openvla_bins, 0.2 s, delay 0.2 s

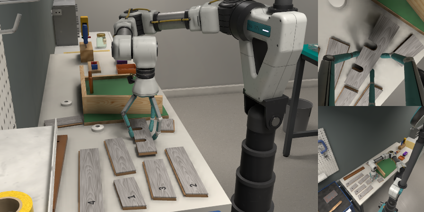R -45 92 1275, -1 92 40, 98 -7 18, 66, tips 0 -44 199, 29 22 199, -30 22 199. Base. Camera 614, 1 -92 -40

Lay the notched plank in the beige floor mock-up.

128 127 128 128 128 128 74 128 128 128 128 128 128 128 128 128 128 128 128
